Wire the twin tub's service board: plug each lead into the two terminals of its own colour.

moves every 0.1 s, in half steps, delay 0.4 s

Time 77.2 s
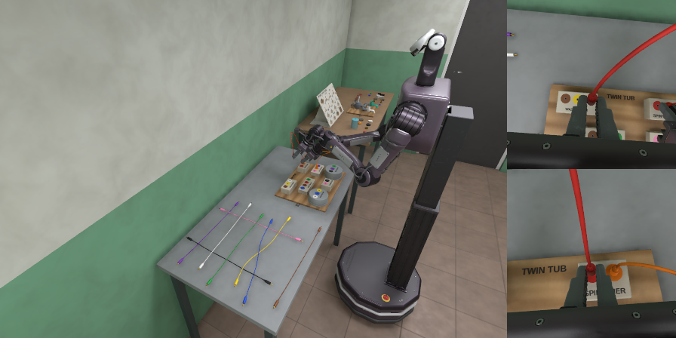C534 R569752643447579531551500586011e687692617 L549715600453584528551500586011e623692513

R503510498
R503514498
R502514499
R502508499
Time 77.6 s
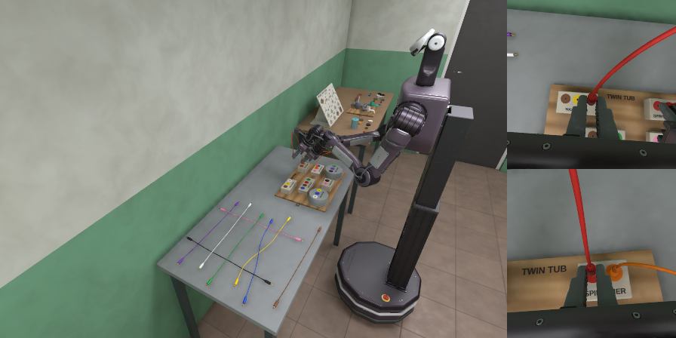C534 R569753643447579531551500586011e687692616 L549715600453584528551500586011e623692513

R502504499
hold
hold
hold
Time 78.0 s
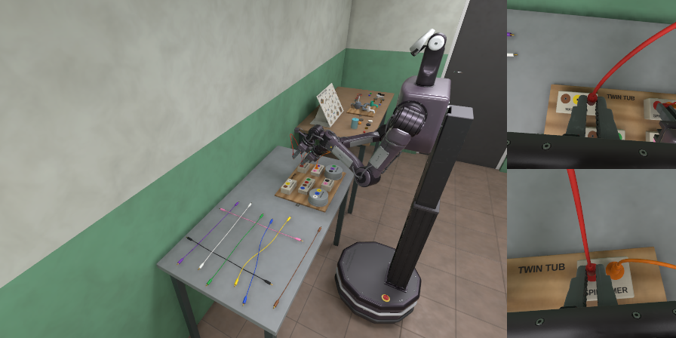C534 R569756643447579531551500586011e686692616 L549715600453584528551500586011e623692513

hold
R503506498
R503512498
R503516498
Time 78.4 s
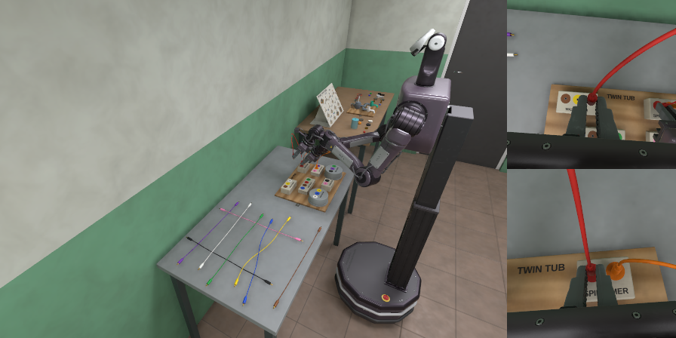C534 R569756643447579532551500586011e686692616 L549715600453584528551500586011e623692513

R503520498
R503524498498498497500
R503526498497498495500
hold
hold
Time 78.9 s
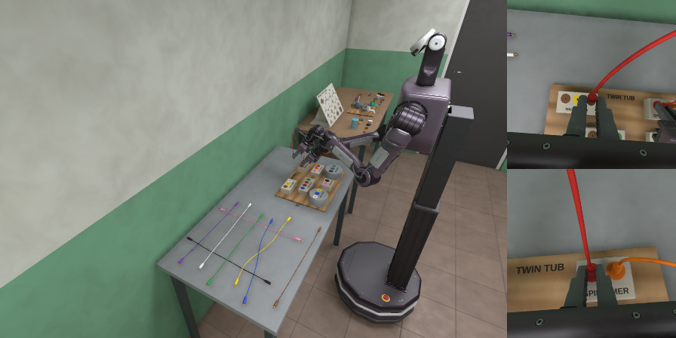C534 R569757643446578532551500586011e686692616 L549715600453584528551500586011e623692513

R503514498
R503508498498500497500
R502500499499500498500
R502496499
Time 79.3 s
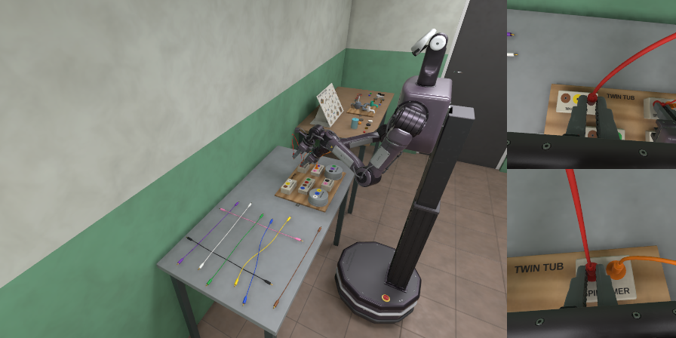C534 R569758643446578531551500586011e685692616 L549715599453584528551500586011e623692513

R502494499
hold
hold
hold
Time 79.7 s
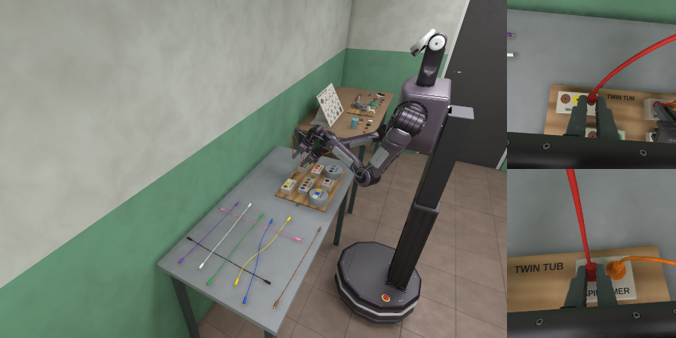C534 R569758643447579531551500586011e686692616 L549715600453584528551500586011e623692513

hold
hold
R501494497501500502510
R502494499501500502508
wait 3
R503498498
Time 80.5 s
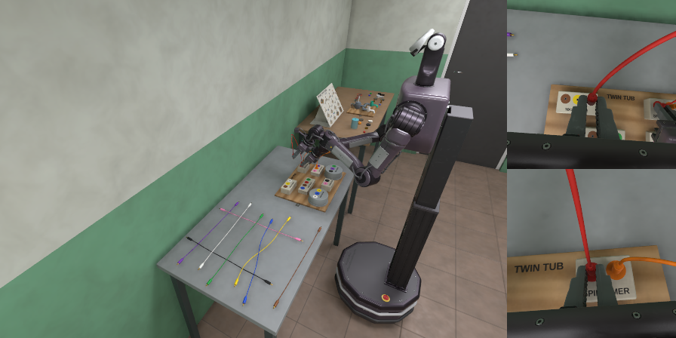C534 R569758643447579531551500586011e686692616 L549715600453584528551500586011e623692513

R508494495
R515480490
R525458486
R532434484
